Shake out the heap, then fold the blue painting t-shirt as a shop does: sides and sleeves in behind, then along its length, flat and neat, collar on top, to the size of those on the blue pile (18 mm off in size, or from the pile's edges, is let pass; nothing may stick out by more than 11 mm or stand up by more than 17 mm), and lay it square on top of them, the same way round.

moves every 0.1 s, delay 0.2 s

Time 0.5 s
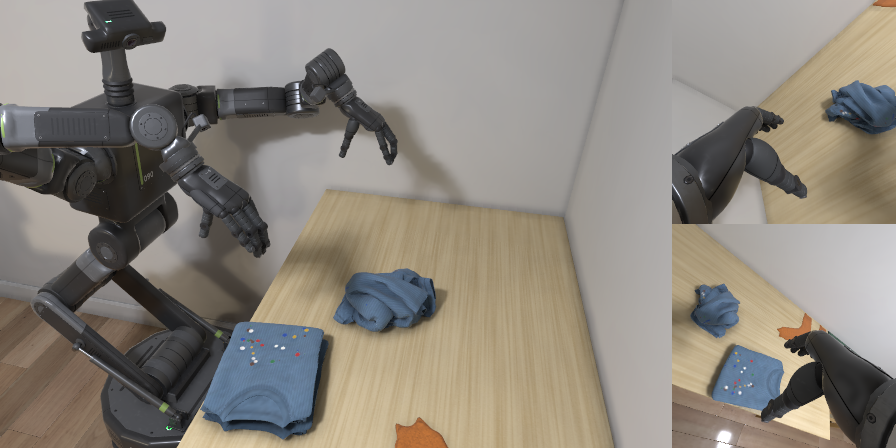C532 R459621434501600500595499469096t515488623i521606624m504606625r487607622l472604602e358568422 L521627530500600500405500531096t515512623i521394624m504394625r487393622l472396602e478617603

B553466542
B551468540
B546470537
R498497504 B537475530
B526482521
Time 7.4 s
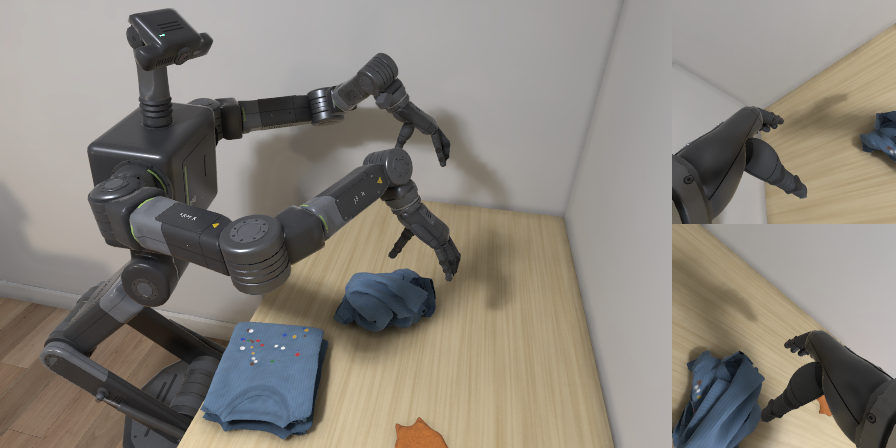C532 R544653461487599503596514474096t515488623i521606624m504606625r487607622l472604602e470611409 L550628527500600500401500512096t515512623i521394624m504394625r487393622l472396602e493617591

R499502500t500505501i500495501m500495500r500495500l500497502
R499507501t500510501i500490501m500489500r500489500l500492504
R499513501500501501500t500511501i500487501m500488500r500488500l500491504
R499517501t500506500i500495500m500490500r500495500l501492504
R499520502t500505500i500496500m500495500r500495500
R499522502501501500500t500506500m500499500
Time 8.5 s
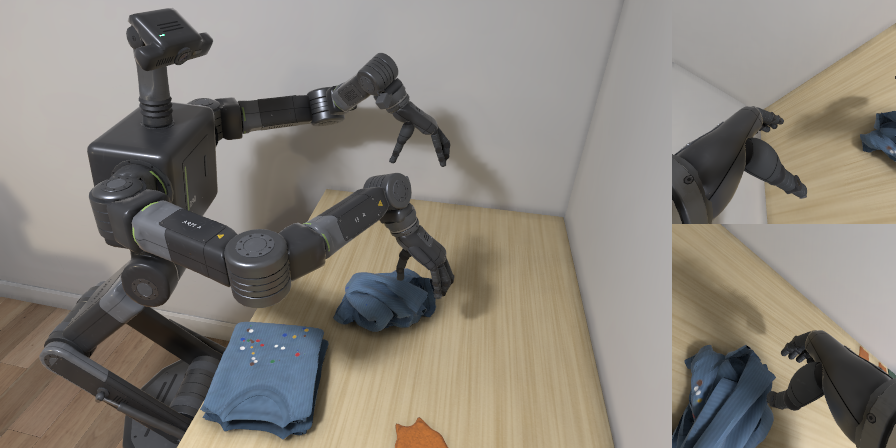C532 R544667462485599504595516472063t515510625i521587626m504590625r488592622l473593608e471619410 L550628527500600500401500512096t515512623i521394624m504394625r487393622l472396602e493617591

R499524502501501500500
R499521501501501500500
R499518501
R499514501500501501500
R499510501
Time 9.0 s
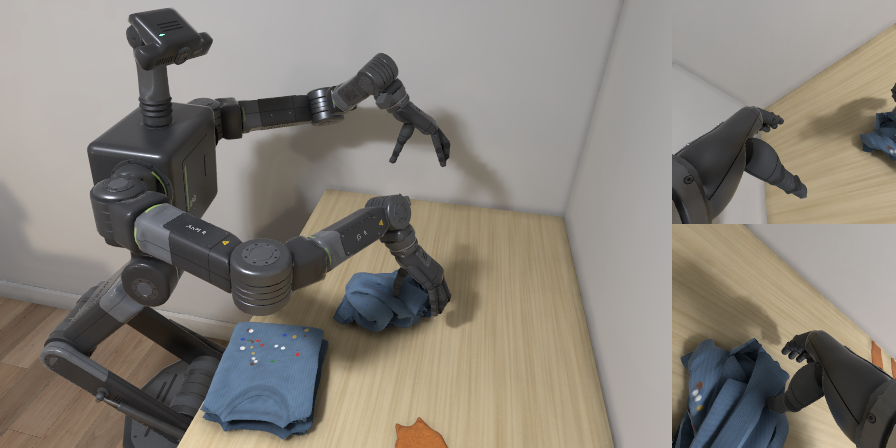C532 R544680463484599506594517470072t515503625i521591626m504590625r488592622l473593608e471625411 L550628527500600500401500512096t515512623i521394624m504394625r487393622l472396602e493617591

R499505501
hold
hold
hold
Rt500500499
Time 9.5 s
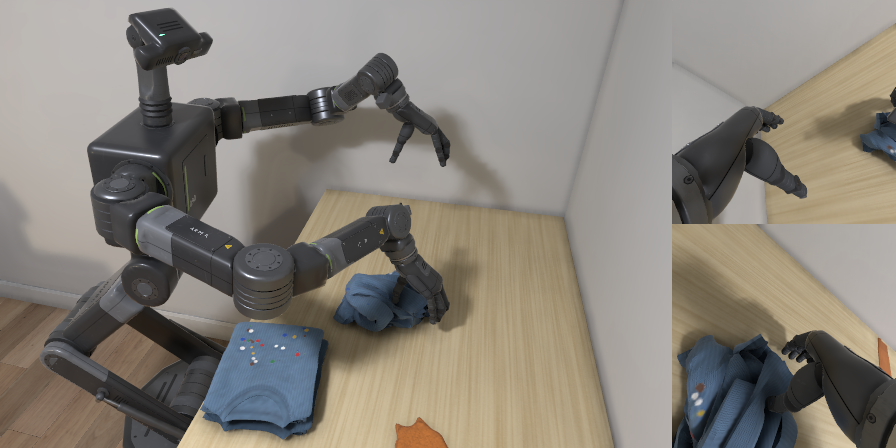C532 R544685463483598506594518470073t515503624i521591626m504590625r488592622l473593608e472626412 L550628527500600500401500512096t515512623i521394624m504394625r487393622l472396602e493617591

hold
Rt500502500i500497500m500496500r500496500l500493501
Rt500507500i500496500m500495500r500495500l500492501
Ri500496500m500495500r500495500l500493501
Rt500506500i500496500m500495500r500495500l500495500
Rt500505500i500496500m500495500r500495500l500495500
Rt500505500i500496500m500495500r500495500l500496500
Rt500505500i500496500m500495500r500495500l500495500
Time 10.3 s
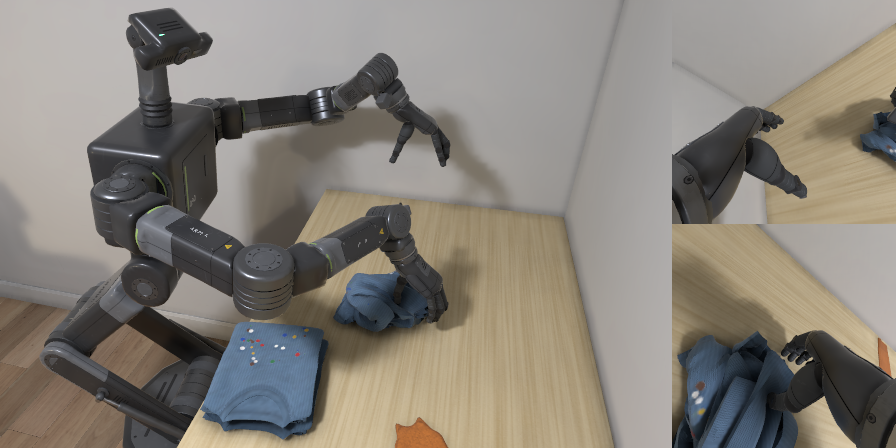C532 R544684463483598506594518470061t515509624i521586626m504584625r488585622l473583609e472626412 L550628527500600500401500512096t515512623i521394624m504394625r487393622l472396602e493617591

Rt500505500i500495500m500495500r500495500l500495500
Rt500504500i500495500m500495500r500495500l500496500
Rt500504500i500495500m500495500r500495500l500495500
Rt500504500i500495500m500495500r500495500l500495500
Rt500504500i500495500m500495500r500495500l500495500
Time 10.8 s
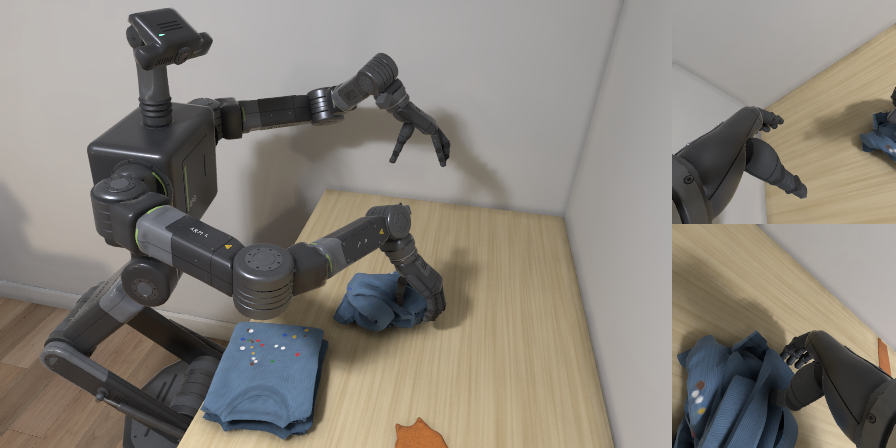C532 R544684463483598506594518470047t515515624i521578626m504576625r488577622l473575609e472626412 L550628527500600500401500512096t515512623i521394624m504394625r487393622l472396602e493617591

Rt500504500i500494500m500495500r500495500l500495500
Rt500504500i500494500m500495500r500495500l500495500
Rt500504500i500494500m500495500r500495500l500495500
Rt500504500i500494500m500495500r500495500l500495500
Rt500505500i500494500m500495500r500495500l500495500
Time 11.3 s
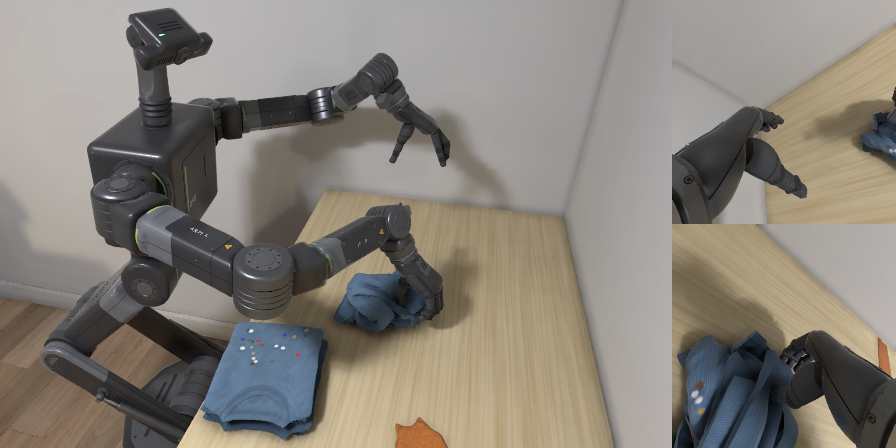C532 R544684463483598506594518470033t515521624i521570626m504568625r488569622l473567609e472626412 L550628527500600500401500512096t515512623i521394624m504394625r487393622l472396602e493617591

Rt500505500i500494500m500495500r500495500l500495500
Rt500505500i500494500m500495500r500495500l500495500
Rt500505500i500494500m500495500r500495500l500495500
Rt500506500i500493500m500494500r500495500l500495500
Rt500506500i500493500m500494500r500495500l500494500
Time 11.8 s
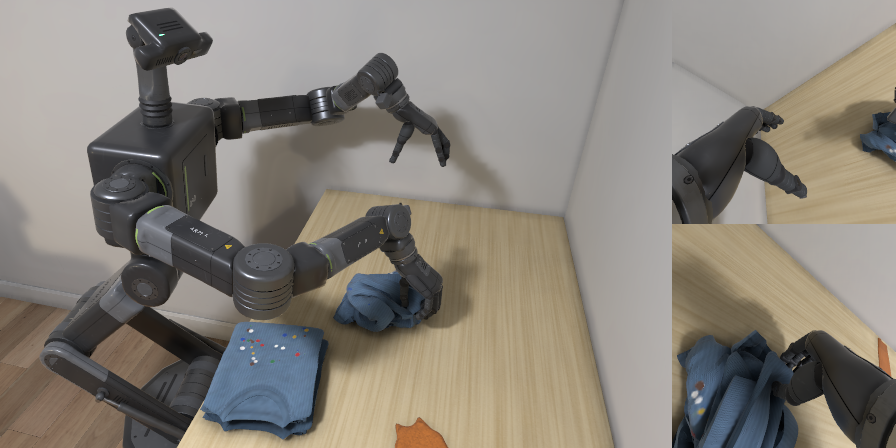C532 R544684463483598506594518470019t515526624i521561626m504560626r488561622l472559609e472626412 L550628527500600500401500512096t515512623i521394624m504394625r487393622l472396602e493617591

Rt501506500i500493499m500494500r500495500l500494500
Rt501506499i500492498m500494499r500495500l500495500
Rt500507499m500494499r500495500
Rt500507499m500494499r500494500
Rt501513497i499494498m500496498
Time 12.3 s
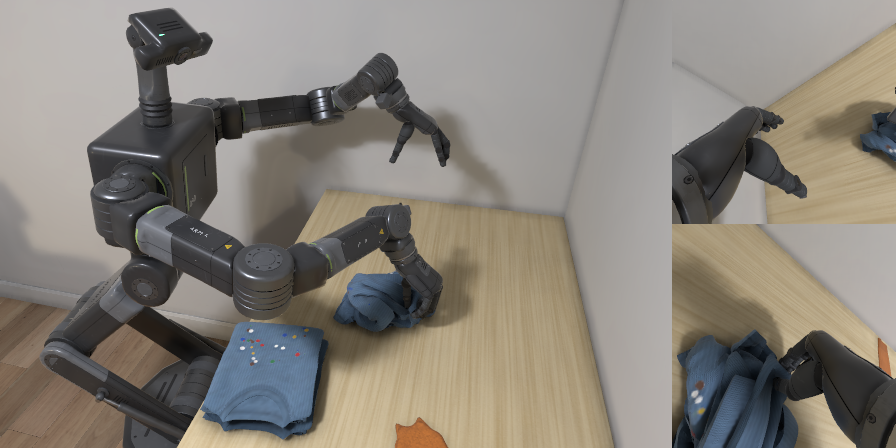C532 R544684463483598506594518470004t515532625i521551626m504552626r488553622l472550610e472626412 L550628527500600500401500512096t515512623i521394624m504394625r487393622l472396602e493617591

Rt503527489i498486494m501492495
Rt505539481i497478490m501488493
Rt505540480i499477489
hold
Ri498478489m501487493
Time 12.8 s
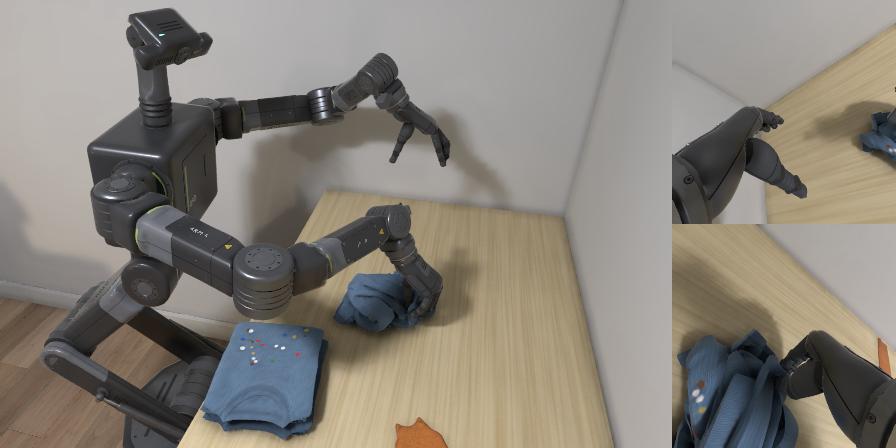C532 R544684463483598506594518470001t515534625i520550625m504551626r488547622l472549609e472626412 L550628527500600500401500512096t515512623i521394624m504394625r487393622l472396602e493617591

Rt506541479
Rm500486493
hold
hold
Rt505540479
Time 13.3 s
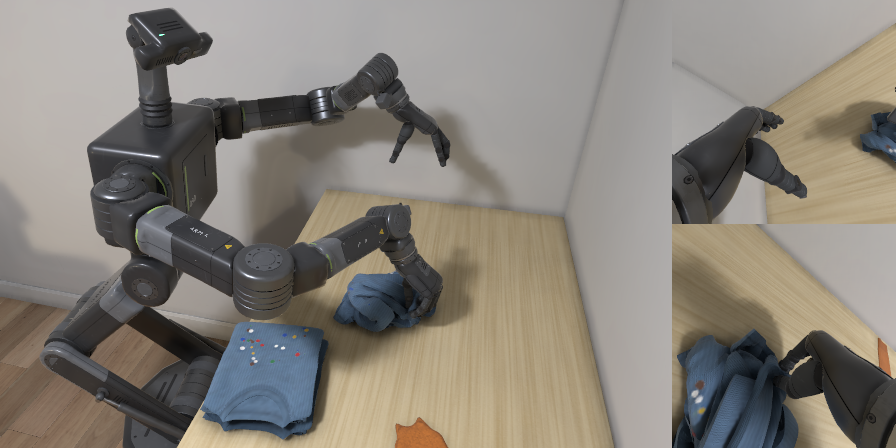C532 R544684463483598506594518469001t515535625i521550625m507551626r488547622l472549609e472626412 L550628527500600500401500512096t515512623i521394624m504394625r487393622l472396602e493617591

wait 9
R499492500499500499500
R498485501499499498500
R497475502499499496500
R496469502499498495500e498484494
R496462502499498495500
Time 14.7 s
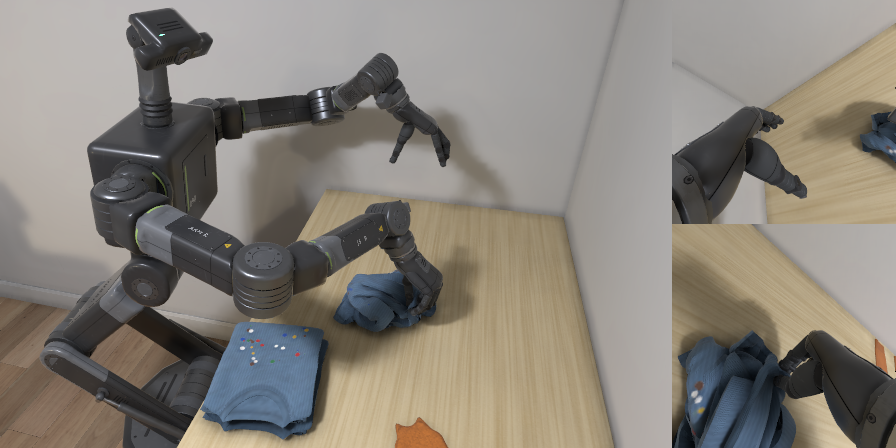C532 R544681463485599505594516470000t515535625i521550626m505550627r488547622l472549609e471624411 L550628527500600500401500512096t515512623i521394624m504394625r487393622l472396602e493617591

R496460503498498495500
R496457503498498494500
R495458503498497494500
R495457503499497494500e497480497
R496458504499498495500e497479498
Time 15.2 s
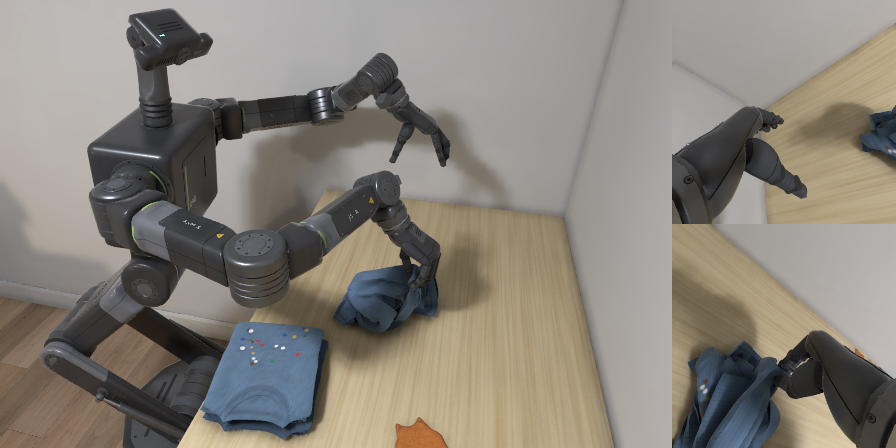C532 R543662464495600502596506473000t515535625i521550626m505550627r488547622l472549609e470615408 L550628527500600500401500512096t515512623i521394624m504394625r487393622l472396602e493617591

R496457504499498494500
R495458504498498494500
R495457503498497494500
R496458503498497494500
R496458503499498493500
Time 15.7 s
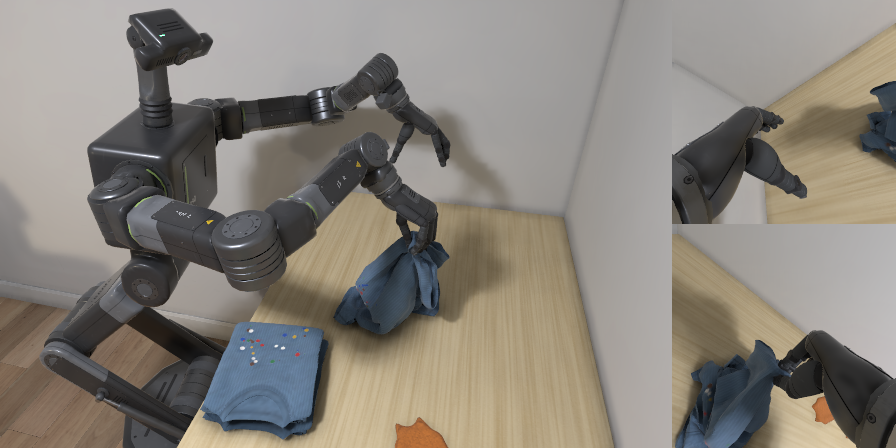C532 R541643466504600500597496477000t515535625i521550626m505550627r488547622l472549609e469607408 L550628527500600500401500512096t515512623i521394624m504394625r487393622l472396602e493617591

R495458504499498491500e495482499
R495457504499498490500e494480499
R495458504499498490500
R495458504499498490500
R495458504499498490500
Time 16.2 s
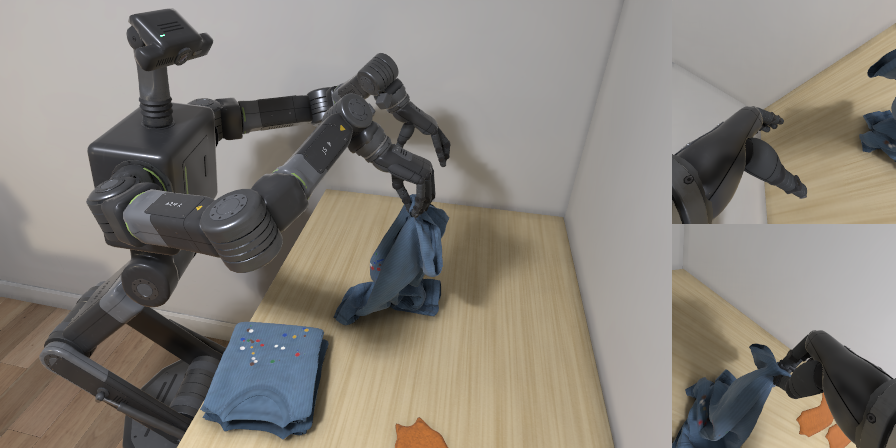C532 R540620468519598497596480481000t515536625i521551626m505551627r488547622l472549609e466596407 L550628527500600500401500512096t515512623i521394624m504394625r487393622l472396602e493617591

R495458504499498490500
R495458504499497489500
R495458504499497489500e494483502
R495458504499498490500
R495457504499498490500
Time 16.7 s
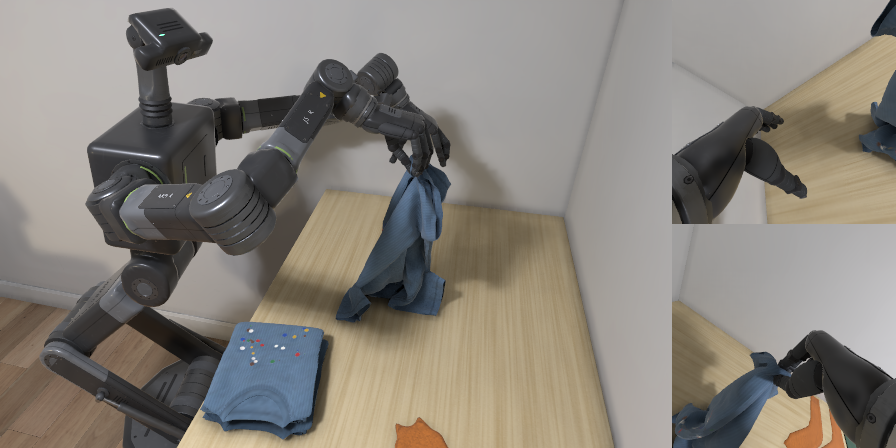C532 R539601470535594497592465485000t515536625i521551626m505551627r488547622l472549609e464591408 L550628527500600500401500512096t515512623i521394624m504394625r487393622l472396602e493617591

R495459505499498490500
R495459504499498490500
R495459505499498490500
R495458505499497489500e494485504
R495459505499497489500
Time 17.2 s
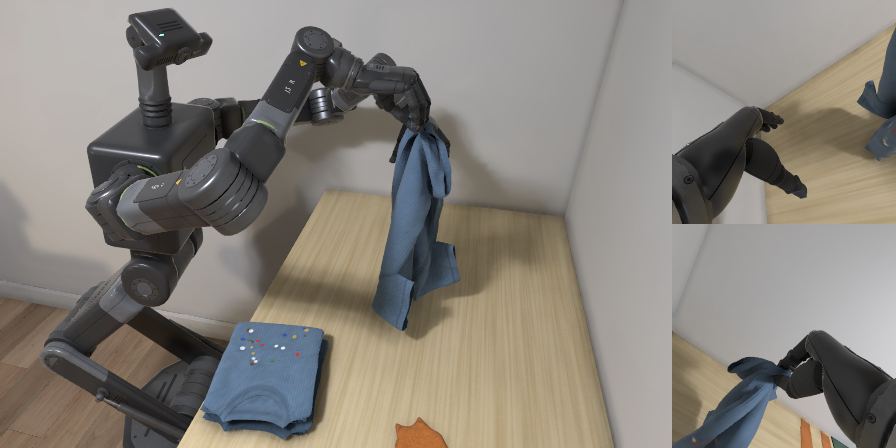C532 R538580472551586497586449489000t515536625i521551626m505551627r488547622l472549609e462583409 L550628527500600500401500512096t515512623i521394624m504394625r487393622l472396602e493617591

R495458504499498489500
R495459505499498490500
R496459505499498490500
R496459505499498489500
R496459505499498489500e495488506
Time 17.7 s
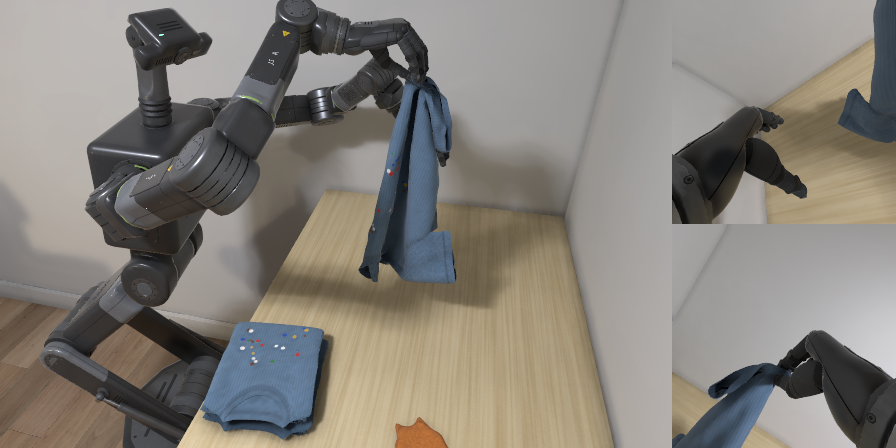C532 R536560474565576498575435494000t515536625i521551626m505551627r488547622l472549609e459577412 L550628527500600500401500512096t515512623i521394624m504394625r487393622l472396602e493617591

R495459505499498490500e494486507
R495461504499498490500
R496466504499498491500
R497474503499498493500
R498480503500499495500
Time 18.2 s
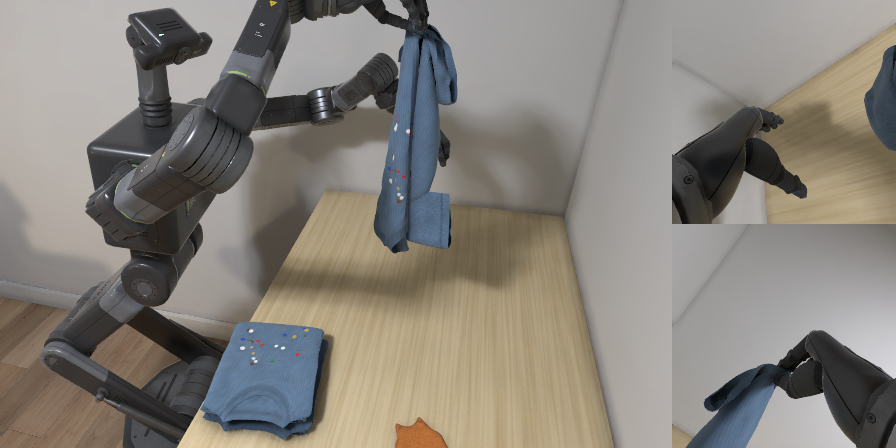C532 R535539477578563499563422498000t515536624i521551626m505551627r488547622l472549609e457570415 L550628527500600500401500512096t515512623i521394624m504394625r487393622l472396602e493617591

R498489501500499497500
hold
R498499499500500499500
hold
hold
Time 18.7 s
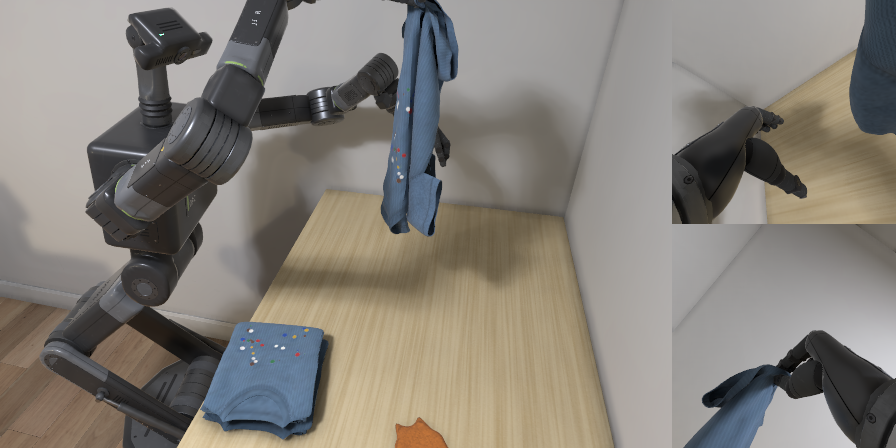C532 R535531478582557500557418500000t515536624i521551626m505551627r488547622l472549609e457569417 L550628527500600500401500512096t515512623i521394624m504394625r487393622l472396602e493617591

hold
hold
hold
hold
hold
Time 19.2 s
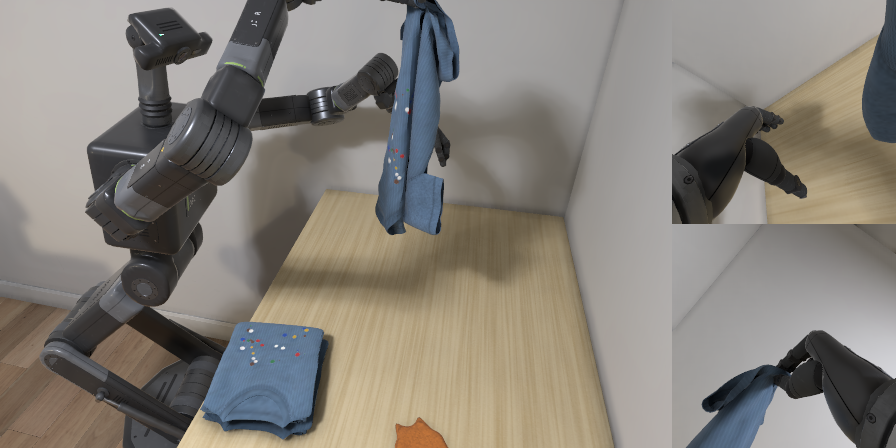C532 R535531478582557500557418500000t515536624i521551626m505551627r488547622l472549609e457569417 L550628527500600500401500512096t515512623i521394624m504394625r487393622l472396602e493617591

hold
hold
hold
hold
hold
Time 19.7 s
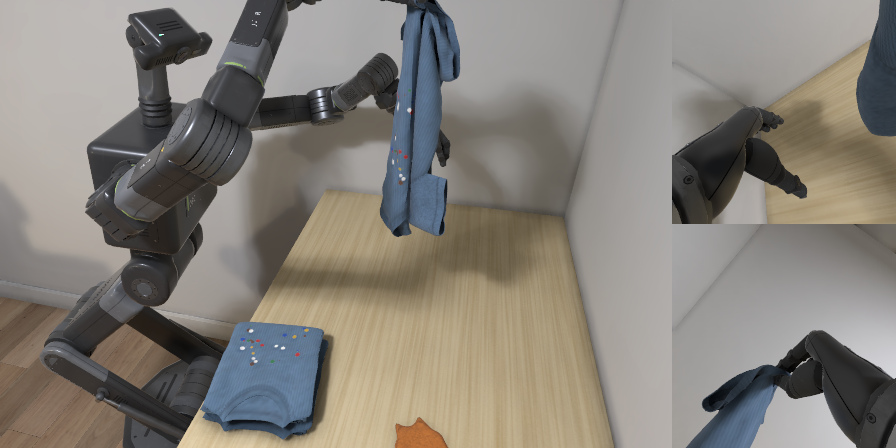C532 R535531478582557500557418500000t515536624i521551626m505551627r488547622l472549609e457569417 L550628527500600500401500512096t515512623i521394624m504394625r487393622l472396602e493617591

hold
hold
hold
hold
hold
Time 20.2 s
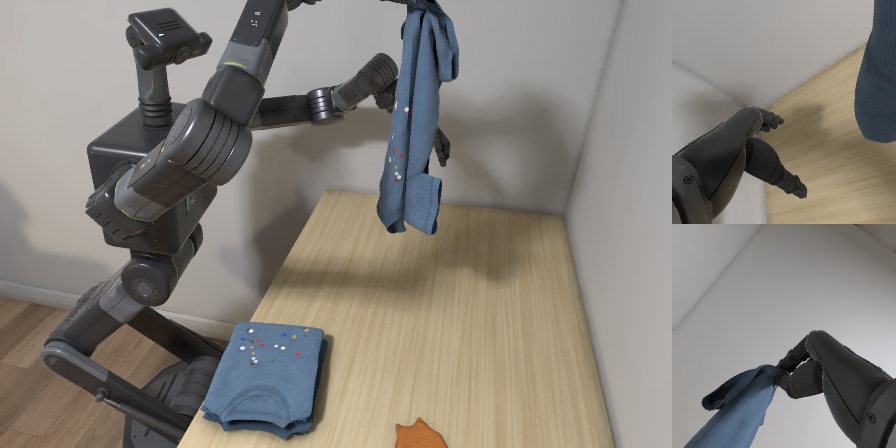C532 R535531478582557500557418500000t515536624i521551626m505551627r488547622l472549609e457569417 L550628527500600500401500512096t515512623i521394624m504394625r487393622l472396602e493617591

hold
hold
hold
hold
hold
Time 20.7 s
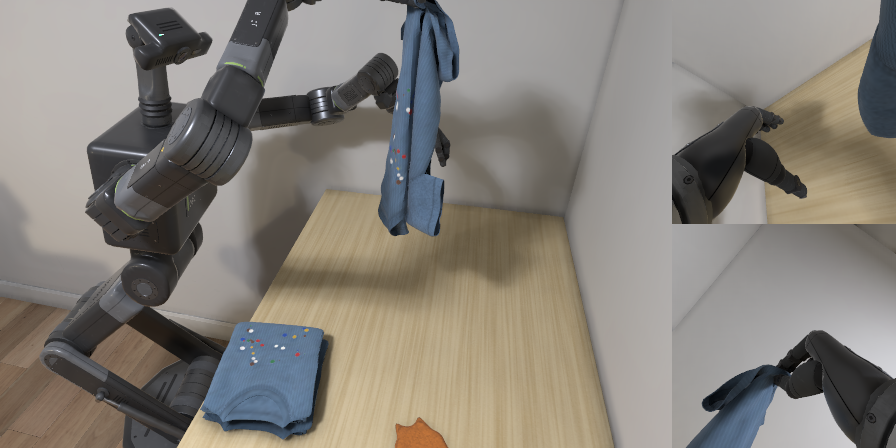C532 R535531478582557500557418500000t515536624i521551626m505551627r488547622l472549609e457569417 L550628527500600500401500512096t515512623i521394624m504394625r487393622l472396602e493617591

hold
hold
hold
hold
hold
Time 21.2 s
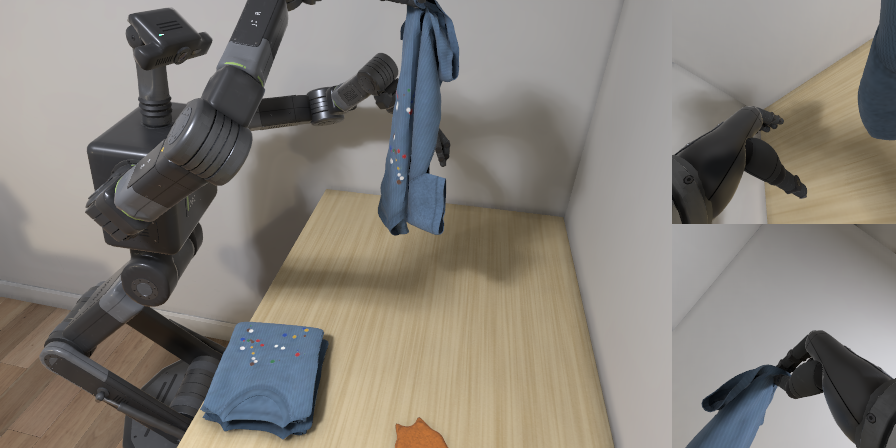C532 R535531478582557500557418500000t515536624i521551626m505551627r488547622l472549609e457569417 L550628527500600500401500512096t515512623i521394624m504394625r487393622l472396602e493617591

hold
hold
hold
hold
hold
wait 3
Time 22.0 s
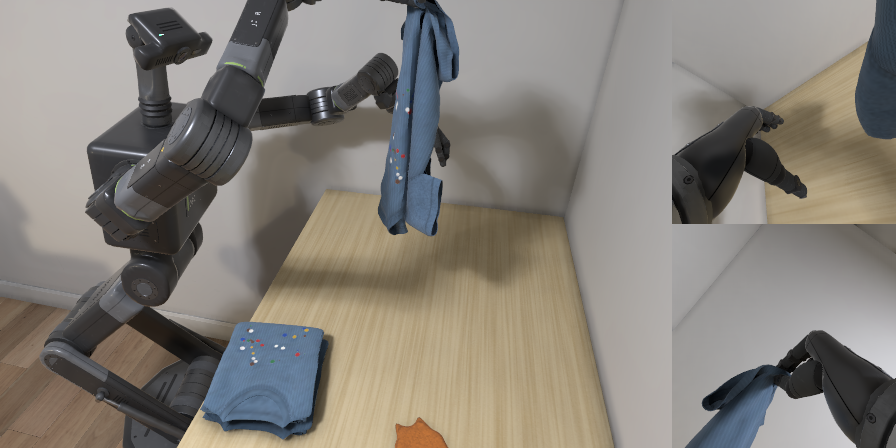C532 R535531478582557500557418500000t515536624i521551626m505551627r488547622l472549609e457569417 L550628527500600500401500512096t515512623i521394624m504394625r487393622l472396602e493617591

hold
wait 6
B501497506
B502491519
B504484534
B506478548
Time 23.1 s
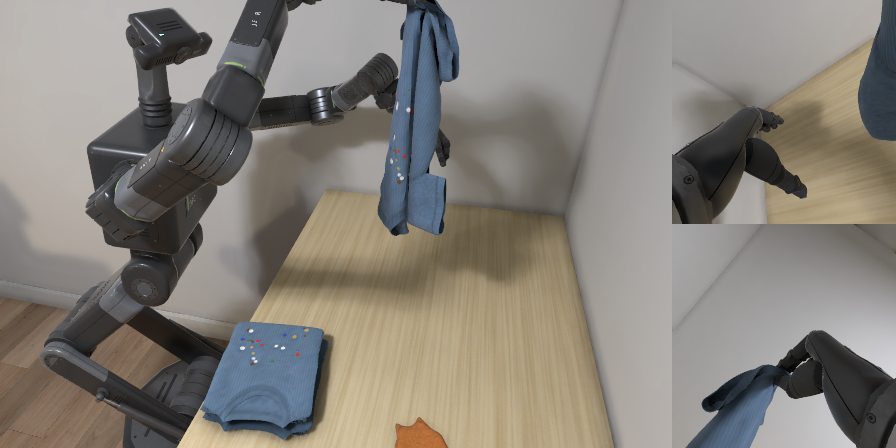C532 R535531479582557501557418500000t515536624i521551626m505551627r488547622l472549609e459569417 L550628528500600500401500511096t515512623i521394624m504394625r487393622l472396602e491617591

R499499496 B508472558
B510468568
B511465574
B512464579
B511465577
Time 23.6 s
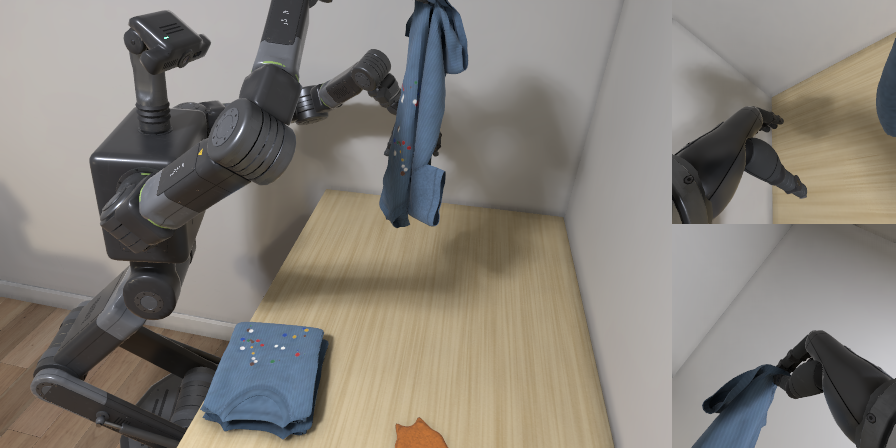C532 R541531490581557514556418510000t516536624i521551626m505551627r488547622l472549609e475569416 L547628541500600500400500494096t515512623i521394624m504394625r487393622l472396602e480617594

B511466575
B510468569
B508472560
B506478547
B505484535
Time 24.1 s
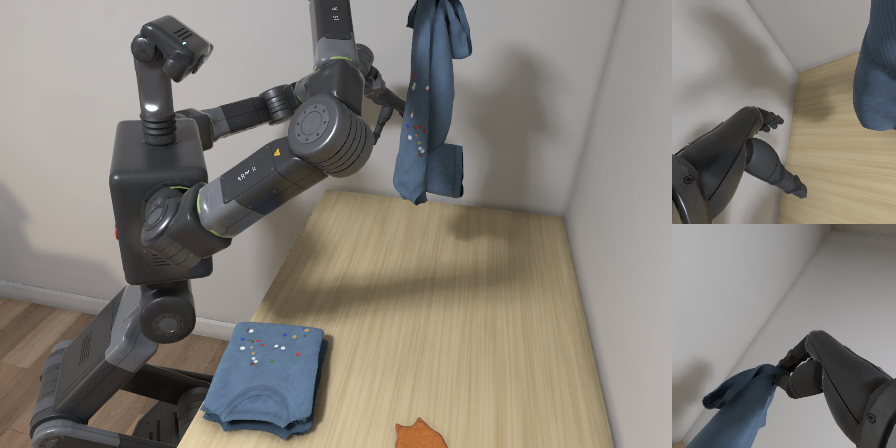C532 R547531512573557537551418525000t516536624i521551626m505551627r488547622l472549609e506569423 L537628562500600500406500466096t515512623i521394624m504394625r487393622l472396602e456617594

B503491520
hold
hold
hold
hold
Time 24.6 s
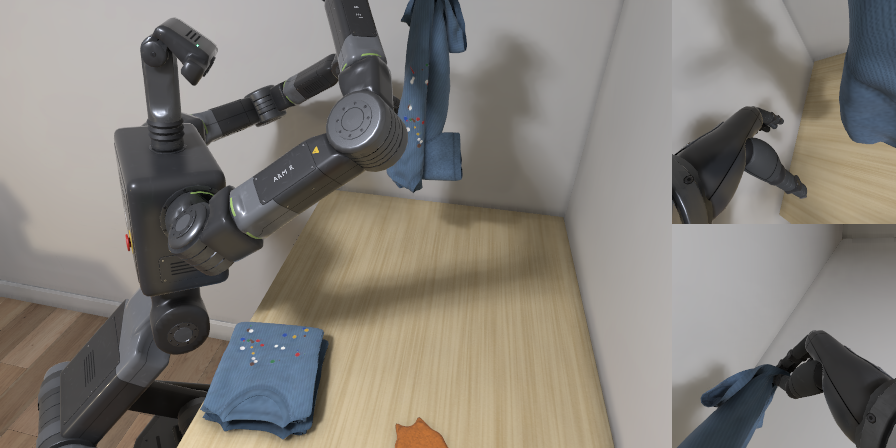C532 R547531519570557544549418530000t516536624i521551626m505550627r488547622l472549609e512569426 L533628568500600500409500458096t515512623i521394624m504394625r487393622l472396602e451617593

hold
hold
hold
hold
hold
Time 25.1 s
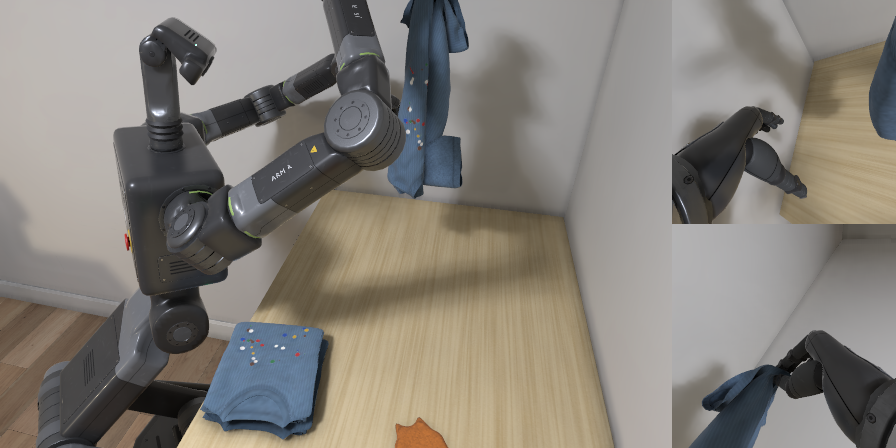C532 R547531519570557543549418530000t516536624i521551626m505550627r488547622l472549609e512569426 L533628568500600500409500458096t515512623i521394624m504394625r487393622l472396602e451617593

hold
hold
hold
hold
hold
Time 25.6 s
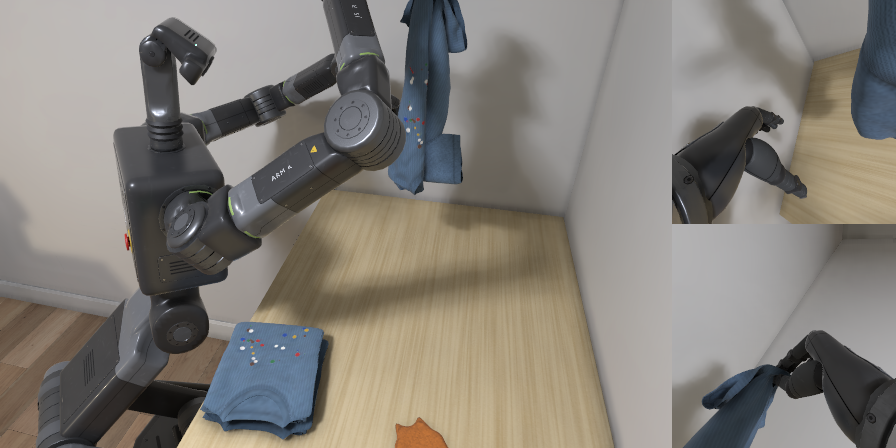C532 R547531519570557543549418530000t516536624i521551626m505550627r488547622l472549609e512569426 L533628568500600500409500458096t515512623i521394624m504394625r487393622l472396602e451617593

hold
hold
hold
hold
hold
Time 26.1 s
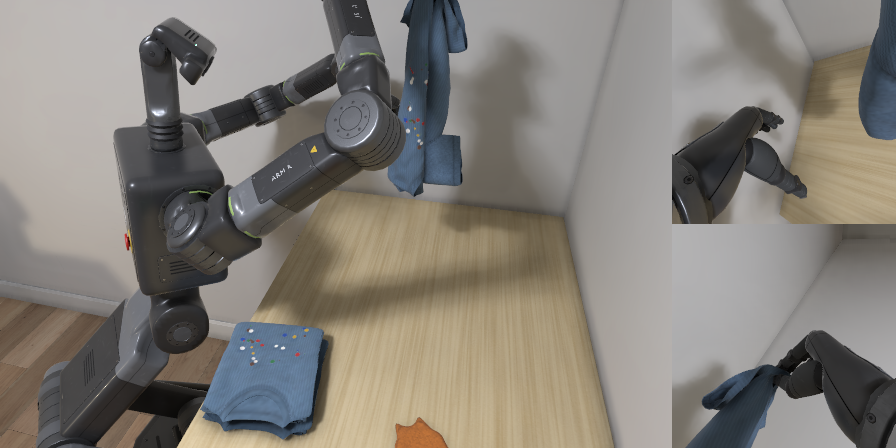C532 R547531519570557543549418530000t516536624i521551626m505550627r488547622l472549609e512569426 L533628568500600500409500458096t515512623i521394624m504394625r487393622l472396602e451617593

R499503502 L495499499500501500500
R499508505500499500500 L491500499500503500500
R499515509499499501500 L486500498500504500500
R499519511499498501500 L483500498500506500500
R498524514499498501500 L479500498500507500500
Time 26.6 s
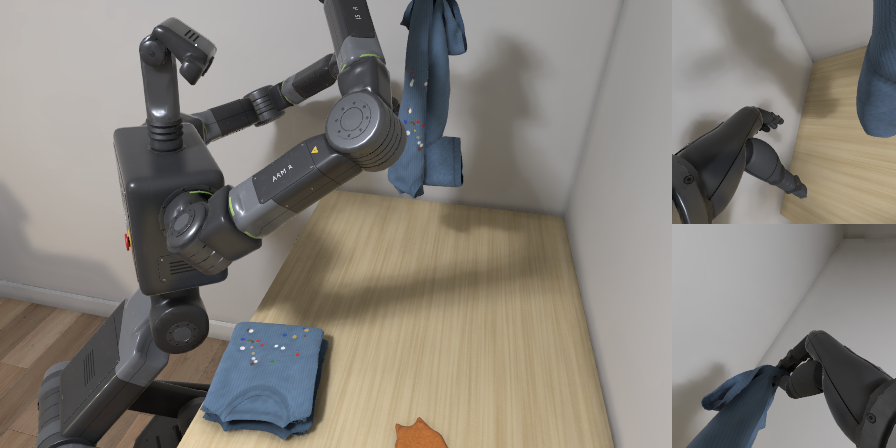C532 R547532520570557544548418530000t516536624i521551626m505550627r488547622l472549609e513570426 L532628568500600500409500459096t515512623i521394624m504394625r487393622l472396602e450618594

R499525514499498501500 L477501497500507500500
R499526515499498502500 L475501497500507500500
R499526515499498502500e505508505 L475500497500508500500
R499527516499498501500 L476500497500508500500
R499527515499498501500 L476500497500508500500
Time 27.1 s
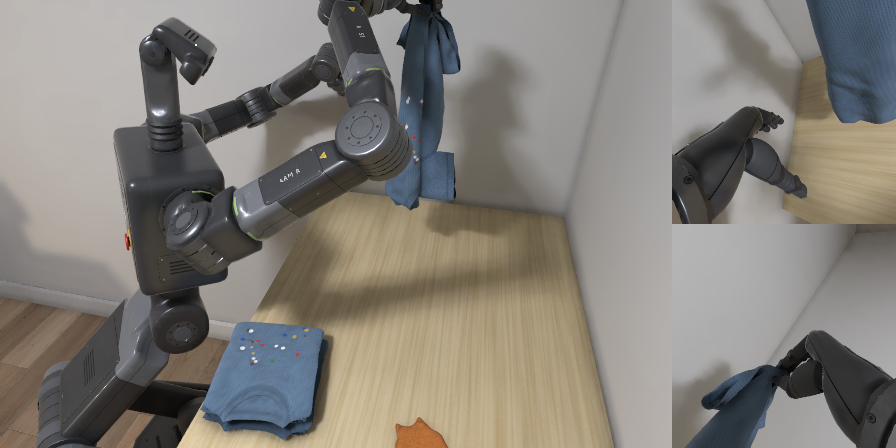C532 R547546528566560545550420533000t516536624i521551626m505550627r488547622l472549609e517575430 L520629567500600500404500471096t515512623i521394624m504394625r487393622l472396602e441621600

R499527515499498502500 L476501497500508501500
R499526515499498502500 L477501497500508501500
R499527516499498501500 L476500497500507500500
R499526515499498501500 L476501497499507500500
R499524513499498501500e504510506 L478500497499507500500
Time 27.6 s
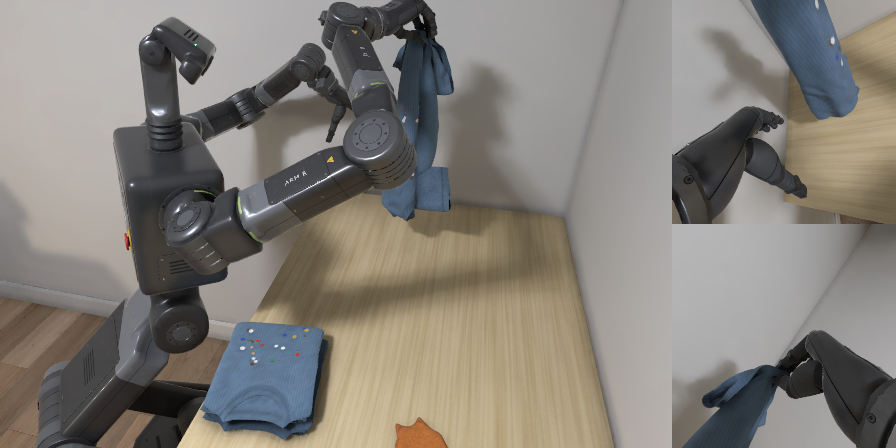C532 R546559536564562546551422536000t516536625i521551626m505550627r488547622l472549609e519580433 L510629566500600500401500484096t515512623i521394624m504394625r487393622l472396602e434623604

R499521511499498501500e503508506 L481500497500507500500
R499517509500498501500e502506506 L485500497500505500500
R499511506 L489500497500503501500
R500506502 L493499498500502501500
hold
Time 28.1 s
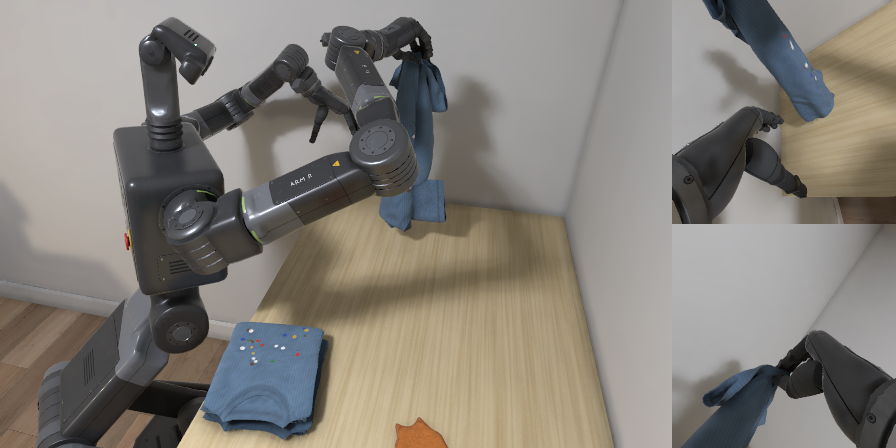C532 R546571543561564547551423539000t516536625i521551626m505550627r488547622l472549609e521585436 L499630565501600500400501495096t515512623i521394624m504394625r487393622l472396602e425625607

hold
L500499498
hold
hold
hold
